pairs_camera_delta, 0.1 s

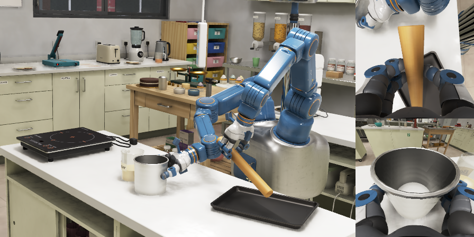R -66 184 1851, -88 36 -32, -41 -21 89, 100, tips 0 -63 117, 15 63 118, -15 58 118. L 187 110 1766, -29 84 45, 80 -5 60, 25, tips 0 24 115, 15 -24 117, -15 -24 117. Camera 650, 4 -98 -21

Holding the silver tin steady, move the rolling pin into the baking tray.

R: position x=+0 y=+0 z=+0 rotation rx=+0.0 ry=+0.0 rz=+0.0 grip=-15 thumb thumb_x=+0 thumb_y=+17 thumb_z=+2 index index_x=+0 index_y=-15 index_z=+2 middle middle_x=+0 middle_y=-14 middle_z=+1 | L: position x=+27 y=+37 z=+0 rotation rx=-6.9 ry=+2.2 rz=-5.5 grip=-15 thumb thumb_x=+0 thumb_y=-15 thumb_z=-9 index index_x=+0 index_y=+14 index_z=-6 middle middle_x=+0 middle_y=+13 middle_z=-7
